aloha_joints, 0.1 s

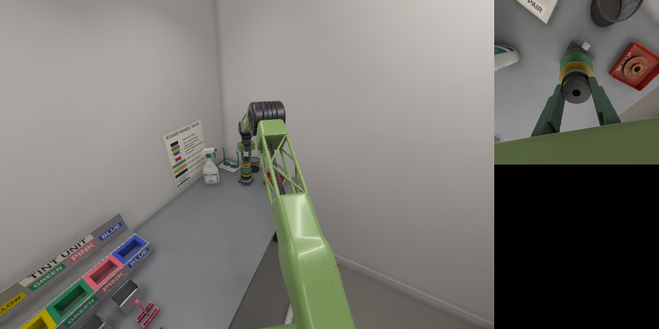R joints -3 57 65 0 59 170, 1076 61 190, 0 0 -100, 23 -97 0, 41. Torso joints 728. Head -7 33. Camera 28 184 851, 83 -10 -55, -12 -99 0
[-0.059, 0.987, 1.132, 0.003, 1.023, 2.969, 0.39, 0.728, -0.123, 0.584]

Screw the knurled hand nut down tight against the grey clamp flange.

[-0.060, 0.988, 1.131, 0.003, 1.024, 2.920, 0.30, 0.728, -0.123, 0.584]
